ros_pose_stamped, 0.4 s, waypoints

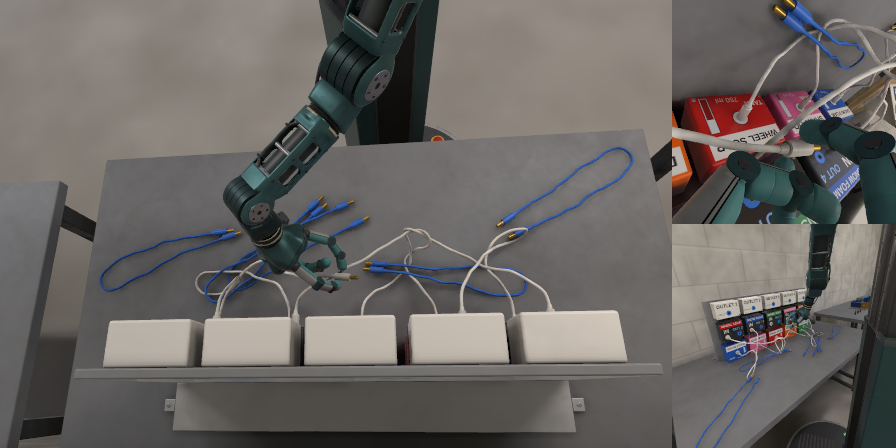R 303 -383 907, 64 43 -64, 30 62 72, 34, tips 0 29 107, 20 12 152, -20 12 152. Base. Camera 533 -398 1799, -33 8 -94, 51 85 -11
pose: {position: {x: 0.3032, y: -0.3829, z: 0.9066}, orientation: {x: 0.279, y: 0.860, z: 0.334, w: 0.265}}
gripper: {position: 0.0340}
thumb: {thumb_x: 0.0000, thumb_y: 0.0295, thumb_z: 0.1067}
index: {index_x: 0.0202, index_y: 0.0117, index_z: 0.1522}
middle: {middle_x: -0.0200, middle_y: 0.0116, middle_z: 0.1523}
base: {forward: 0.0000, left: 0.0000, turn_left: 0.000}

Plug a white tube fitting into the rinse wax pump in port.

pose: {position: {x: 0.3023, y: -0.3821, z: 0.9067}, orientation: {x: 0.279, y: 0.860, z: 0.334, w: 0.265}}
gripper: {position: 0.0305}
thumb: {thumb_x: 0.0000, thumb_y: 0.0293, thumb_z: 0.1067}
index: {index_x: 0.0157, index_y: 0.0093, index_z: 0.1522}
middle: {middle_x: -0.0155, middle_y: 0.0092, middle_z: 0.1523}
